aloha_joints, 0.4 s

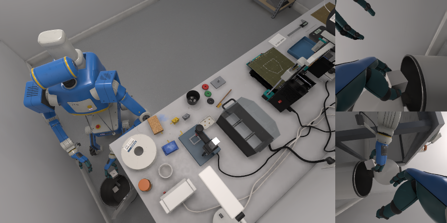R joints -4 25 -28 123 11 -36 -33, 507 -81 522, 73 -5 -68, 39 86 35, 80, tips 15 -1 125, 21 94 126, 4 94 126. L joints 23 40 -61 102 -30 -39 33, 563 92 427, 70 22 -68, -51 82 -26, 38, tips 15 -19 124, 20 -70 125, 4 -73 125. Torso joints 285. Base. Camera 756 529 1897, -40 3 -92, 16 99 -3
[0.398, 0.695, -1.069, 1.778, -0.516, -0.689, 0.584, 0.39, 0.015, -0.019, 0.124, 0.020, -0.070, 0.125, 0.004, -0.073, 0.125, -0.069, 0.434, -0.487, 2.145, 0.194, -0.633, -0.578, 0.84, 0.015, -0.001, 0.125, 0.021, 0.094, 0.126, 0.004, 0.094, 0.126, 0.285, 0.000, 0.000, 0.000]

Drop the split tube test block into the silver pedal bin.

[0.494, 0.445, -1.037, 1.388, -0.578, -0.686, 0.671, 0.24, 0.015, -0.037, 0.121, 0.020, -0.061, 0.124, 0.005, -0.067, 0.123, -0.089, 0.462, -0.464, 2.209, 0.217, -0.675, -0.561, 0.84, 0.015, -0.001, 0.125, 0.021, 0.095, 0.126, 0.004, 0.094, 0.125, 0.285, 0.000, 0.000, 0.000]
